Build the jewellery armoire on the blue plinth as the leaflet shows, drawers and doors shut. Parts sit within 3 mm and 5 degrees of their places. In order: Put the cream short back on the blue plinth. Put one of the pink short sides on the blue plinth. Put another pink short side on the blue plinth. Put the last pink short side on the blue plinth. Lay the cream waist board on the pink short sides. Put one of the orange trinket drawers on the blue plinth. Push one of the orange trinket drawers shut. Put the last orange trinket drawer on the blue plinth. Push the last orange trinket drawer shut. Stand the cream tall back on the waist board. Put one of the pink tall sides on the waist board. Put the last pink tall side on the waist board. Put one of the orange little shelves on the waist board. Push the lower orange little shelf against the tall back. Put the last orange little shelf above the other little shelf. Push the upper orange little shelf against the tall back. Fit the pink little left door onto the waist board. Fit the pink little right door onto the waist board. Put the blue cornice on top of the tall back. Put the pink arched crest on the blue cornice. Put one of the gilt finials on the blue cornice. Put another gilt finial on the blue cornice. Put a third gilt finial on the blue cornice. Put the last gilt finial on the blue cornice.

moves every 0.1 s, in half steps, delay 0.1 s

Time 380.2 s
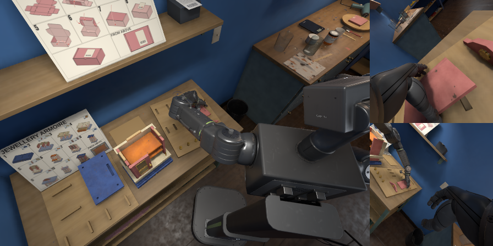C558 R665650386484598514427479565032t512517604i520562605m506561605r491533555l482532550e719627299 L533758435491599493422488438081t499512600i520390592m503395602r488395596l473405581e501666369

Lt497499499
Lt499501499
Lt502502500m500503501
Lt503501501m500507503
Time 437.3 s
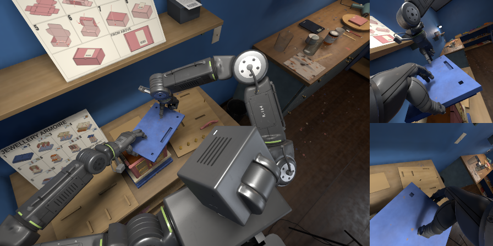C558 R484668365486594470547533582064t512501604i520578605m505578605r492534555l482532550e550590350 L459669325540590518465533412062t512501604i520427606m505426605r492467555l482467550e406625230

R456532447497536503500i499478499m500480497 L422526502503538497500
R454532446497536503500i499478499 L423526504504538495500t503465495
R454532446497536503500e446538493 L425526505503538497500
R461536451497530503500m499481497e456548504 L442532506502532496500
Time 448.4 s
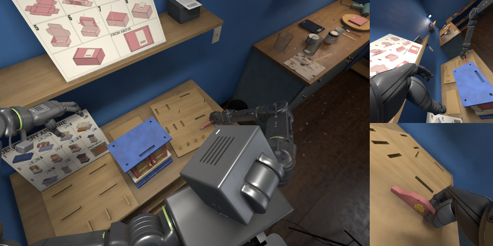C558 R556757411500600500452500588006t513528604i521546605m507546605r492534553l482533548e607659359 L418620320508598515452517414066t513500605i520422606m505421605r492467555l482467550e407619231

Rr500500498l500500498
hold
Rr500500498l500501498
Rl501499500
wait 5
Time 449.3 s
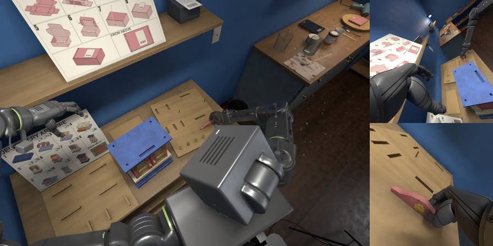C558 R556757411500600500452500588006t513528604i522546605m505546605r492534550l483532545e607659359 L418620320509598515452517414066t513500605i520422606m505421605r492467555l482467550e407619231

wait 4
R501478498
R501454498
R501422498e524438505
R502396496
R500376496
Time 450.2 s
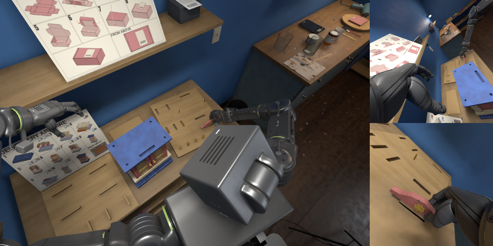C558 R556752411500600500452500588005t513528604i522546605m505547605r492534550l483532545e609655359 L418620320509598515452517414066t513500605i520422606m505421605r492467555l482467550e407619231

R497364492e550430483
R486360483e554440474
R472362470
R455370455499496502500
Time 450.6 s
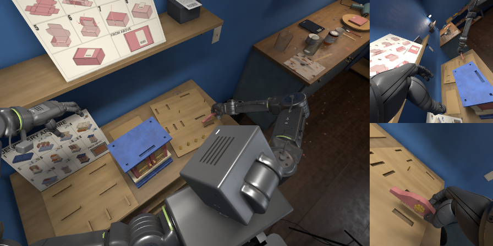C558 R555732410500600501452500588005t513528604i522546605m505547605r492534550l483532545e617643357 L418620320509598515452517414066t513500605i520422606m505421605r492467555l482467550e407619231

R441380442499494502500
R428392432500492500500
R422398425500492500500
R418404420500492500500
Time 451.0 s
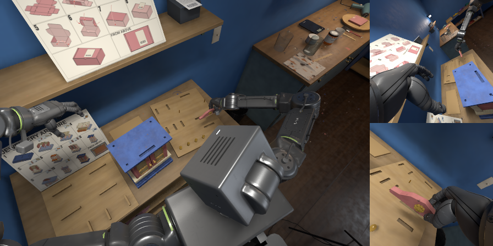C558 R547713403499600501450499587005t513528604i522546605m505547605r492534550l483532545e621637354 L418620320509598515452517414066t513500605i520422606m505421605r492467555l482467550e407619231

R418404420e471466520
R418406420499494502500e462462524
R418406420499492502500
R416410419499492502500
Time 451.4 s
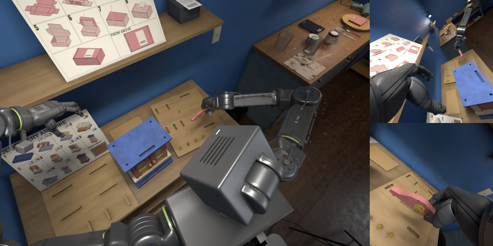C558 R534698391499600501448499585005t513528604i522546605m505547605r492534550l483532545e618633356 L418620320508598515452517414066t513500605i520422606m505421605r492467555l482467550e407619231

R414414419500492500500e434454533
R411422415500492500500e418446535
R407430411500492500500e404446535
R404442407499492502500e393448532
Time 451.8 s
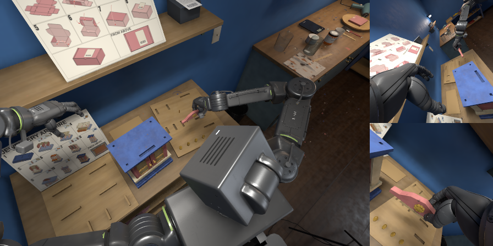C558 R520685379499600501444499583005t513528604i522546605m505547605r492534550l483532545e609626361 L418620320508598515452517414066t513500605i520422606m505421605r492467555l482467550e407619231

R399454403499492502500e382440527
R398468400499492502500e366434518
R397480399501492503500e353420503
R397490399501492503500e346426491
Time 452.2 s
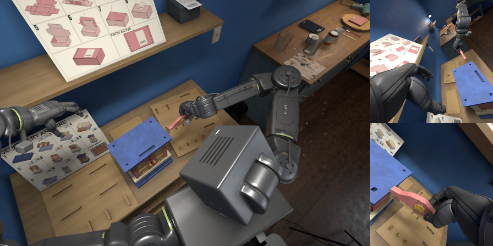C558 R504677365498600501441498580005t513528604i522546605m505547605r492534550l483532545e591617366 L418620320508598515452517414066t513500605i520422606m505421605r492467555l482467550e407619231

R395496399501490503500e344430476
R397502399499490502500e347442465
R398504400499490502500e353464461
R403504405499492502500e364484460
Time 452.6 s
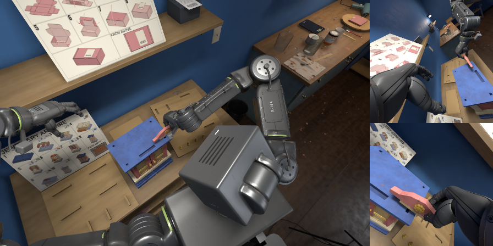C558 R488676349498600501437497578005t513528604i522546605m505547605r492534550l483532545e567605364 L417620320509598515452517414066t513500605i520422606m505421605r492467555l482467550e407619231

R411506411501492503500e379502462
R431516431e404514469
R454522452e432520480
R477520474499498502500e461516489
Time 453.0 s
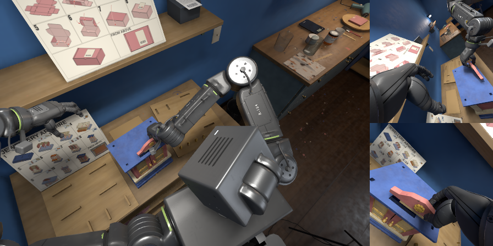C558 R473677335497600502434497575005t513528604i522546605m505547605r492534550l483532545e547603357 L417620320509598515452518414066t513500605i520422606m505421605r492467555l482467550e407619231

hold
hold
hold
hold
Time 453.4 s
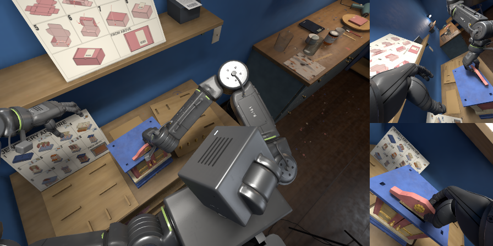C558 R469680332497600501433497574005t513528604i522546605m505547605r492534550l483532545e542605356 L418620320509598515452518414066t513500605i520422606m505421605r492467555l482467550e407619232

hold
hold
hold
R505500498
hold
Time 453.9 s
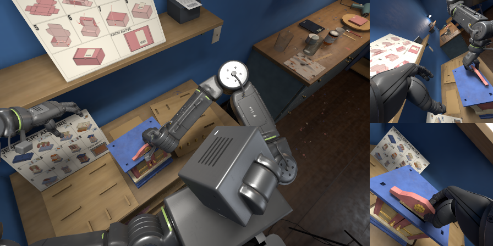C558 R469680332497600501433497574005t513528604i522546605m505547605r492534550l483532545e542605356 L417620320509598515452518414066t513500605i520422606m505421605r492467555l482467550e407619231

hold
R504498500
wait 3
R503498499500502500500
R504498500501506498500
R503500499501508498500e487492490
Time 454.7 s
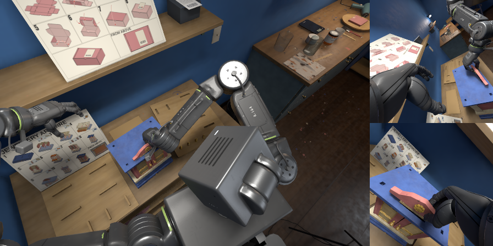C558 R469680332497600501434497575005t513528604i522546605m505547605r492534550l483532545e542605356 L418620320509598515452518414066t513500605i520422606m505421605r492467555l482467550e407619232

R503500497502508496500e485484484
R503502497
R503506497e487484485
R504508500e490490489
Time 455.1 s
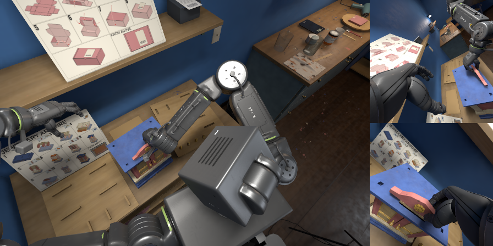C558 R470680332499600502436498577005t513528604i522546605m505547605r492534550l483532545e541604354 L417620320509598515452518414066t513500605i520422606m505421605r492467555l482467550e407619231

R504510500
R504512500
R503512497
R503512497
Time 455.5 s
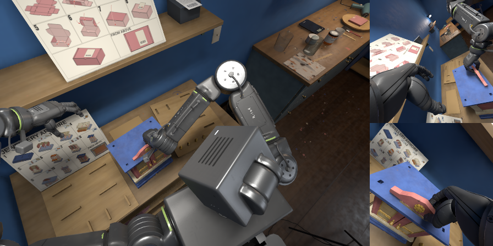C558 R470682332499600502437498577005t513528604i522546605m505547605r492534550l483532545e539602353 L418620320509598515452518414066t513500605i520422606m505421605r492467555l482467550e407619231

R503510497
hold
R503504499
hold
